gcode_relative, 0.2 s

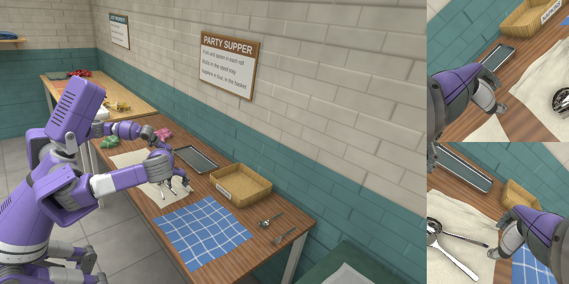R 580 -82 70, 0 0 -100, 99 -12 0, 59, tips 15 10 124, 21 84 125, 4 84 125, -13 85 122. L 647 164 72, 0 1 -100, -97 25 0, 42, tips 15 -18 125, 24 -75 125, 6 -75 125, -10 -40 66. Base. Camera -7 -1060 937, 57 68 -46, 79 -61 7

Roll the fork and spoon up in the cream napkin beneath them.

T1 G91 G1 X-8.6 Y13.8 Z-1.1 A0.0 B0.2 C1.3 S72.2
T1 M100 (thumb) 0.0 -2.1 0.0
T1 M100 (index) 0.0 1.8 0.4
T1 M100 (middle) 0.0 1.9 0.5
T1 M100 (ring) 0.0 1.9 0.0
T2 G91 G1 X0.0 Y0.0 Z0.0 A0.0 B0.0 C0.0 S42.7
